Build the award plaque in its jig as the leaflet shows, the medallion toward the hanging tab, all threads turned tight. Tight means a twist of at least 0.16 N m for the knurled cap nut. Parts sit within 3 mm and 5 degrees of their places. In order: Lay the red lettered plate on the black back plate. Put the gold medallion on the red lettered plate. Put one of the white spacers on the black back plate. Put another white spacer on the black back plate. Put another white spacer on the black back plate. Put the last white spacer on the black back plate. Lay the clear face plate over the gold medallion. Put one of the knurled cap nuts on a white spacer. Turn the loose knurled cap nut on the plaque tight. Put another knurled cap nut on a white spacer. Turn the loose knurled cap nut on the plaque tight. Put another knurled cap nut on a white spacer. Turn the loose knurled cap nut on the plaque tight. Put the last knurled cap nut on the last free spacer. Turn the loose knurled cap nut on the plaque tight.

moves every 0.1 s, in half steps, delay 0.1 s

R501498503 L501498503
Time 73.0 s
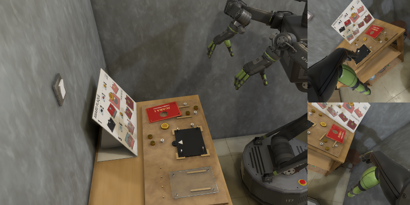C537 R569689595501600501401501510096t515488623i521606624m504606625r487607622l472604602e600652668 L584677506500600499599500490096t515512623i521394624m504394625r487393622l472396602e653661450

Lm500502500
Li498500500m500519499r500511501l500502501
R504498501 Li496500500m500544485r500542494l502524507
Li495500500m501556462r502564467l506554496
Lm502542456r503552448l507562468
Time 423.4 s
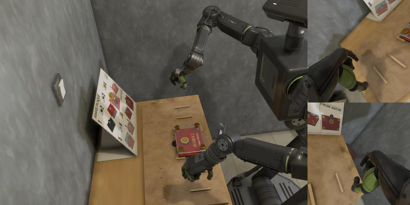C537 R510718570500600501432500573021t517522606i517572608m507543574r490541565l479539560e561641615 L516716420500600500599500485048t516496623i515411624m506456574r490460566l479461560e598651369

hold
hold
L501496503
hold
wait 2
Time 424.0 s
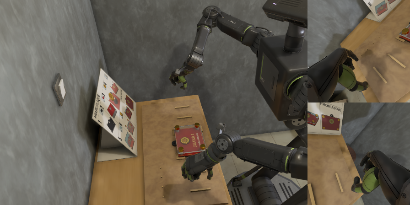C537 R510718570500600501432500573021t517522606i517572608m507543574r490541565l479539560e561641615 L516716420500600500599500485048t516496623i515411624m506456574r490460566l479461560e598651369

hold
hold
hold
hold
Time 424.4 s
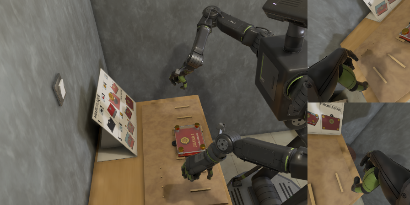C537 R510717570500600501432500573021t517522606i517572608m507543574r490541565l479539560e561641615 L516716420500600500599500485048t516496623i515411624m506456574r490460566l479461560e598651369

hold
hold
hold
hold
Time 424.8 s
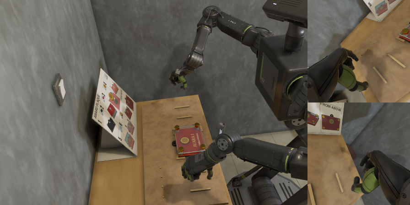C537 R510718570500600501432500573021t517522606i517572608m507543574r490541565l479539560e561641615 L516716420500600500599500485048t516496623i515411624m506456574r490460566l479461560e598651369

done
